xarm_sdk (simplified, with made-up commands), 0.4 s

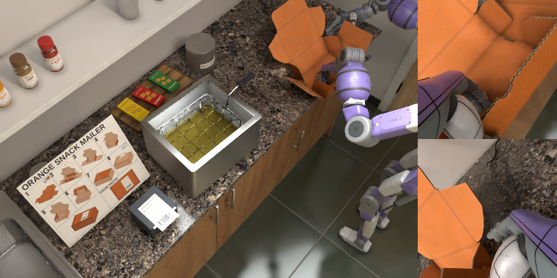R 565 -160 1002, -13 97 -22, 87 1 -49, 96, tips 15 -12 123, 20 101 126, 4 106 125, -12 107 122. L 437 54 934, -22 8 -97, -91 35 24, 47, tips 16 -20 123, 21 -80 124, 4 -82 124, -13 -81 121. Base. Camera 24 1225 2234, 38 -40 -83, -73 -68 -1
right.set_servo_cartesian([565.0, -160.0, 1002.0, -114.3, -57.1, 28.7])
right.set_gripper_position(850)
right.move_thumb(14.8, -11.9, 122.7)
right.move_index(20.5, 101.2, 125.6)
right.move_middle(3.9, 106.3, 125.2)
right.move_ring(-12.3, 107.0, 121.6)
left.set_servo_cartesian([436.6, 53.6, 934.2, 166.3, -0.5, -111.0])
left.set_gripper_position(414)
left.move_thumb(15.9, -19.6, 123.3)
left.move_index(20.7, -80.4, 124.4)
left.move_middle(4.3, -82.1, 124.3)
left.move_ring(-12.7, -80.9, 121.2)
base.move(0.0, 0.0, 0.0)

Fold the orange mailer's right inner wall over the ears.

right.set_servo_cartesian([567.9, -160.4, 1002.1, -114.4, -57.1, 28.7])
right.move_thumb(16.0, -10.9, 122.6)
right.move_index(20.7, 105.4, 123.8)
right.move_middle(4.0, 106.5, 125.2)
left.set_servo_cartesian([434.0, 55.1, 926.0, 163.9, -0.3, -111.2])
left.set_gripper_position(481)
left.move_thumb(14.9, -14.7, 124.6)
left.move_index(20.6, -83.0, 124.9)
left.move_middle(4.3, -84.9, 124.7)
left.move_ring(-12.7, -81.2, 121.2)
base.move(0.1, 0.0, 0.0)
